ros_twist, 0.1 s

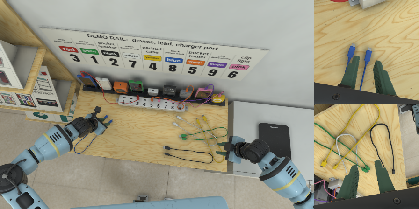R 461 -270 129, 8 42 -90, -98 19 0, 30. L 543 326 51, 34 -23 -91, -59 -81 -1, 27. Base. Camera 339 19 1123, 30 3 -95, 11 -99 0

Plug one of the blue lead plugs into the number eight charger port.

right_twist: {linear: {x: 0.000, y: 0.000, z: 0.000}, angular: {x: 0.00, y: 0.00, z: 0.00}}
right_gripper: {position: 0.030}
left_twist: {linear: {x: 0.018, y: -0.023, z: -0.029}, angular: {x: 0.00, y: 0.00, z: 0.00}}
left_gripper: {position: 0.027}
cmd_vel: {linear: {x: 0.000, y: 0.000}, angular: {z: 0.00}}
